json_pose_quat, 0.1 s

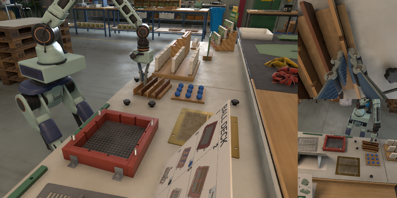R 439 265 43, 0 0 -100, -99 -11 0, 5. Base. Camera 1030 -649 500, -46 76 -46, 85 52 0
{"arm": {"position": [0.439, 0.265, 0.043], "rotation": [0.002, 0.746, -0.666, 0.000], "gripper": 0.005}, "base": [0.000, 0.000, 0.000]}

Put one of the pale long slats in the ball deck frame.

{"arm": {"position": [0.439, 0.265, 0.054], "rotation": [0.001, 0.746, -0.666, 0.001], "gripper": 0.000}}
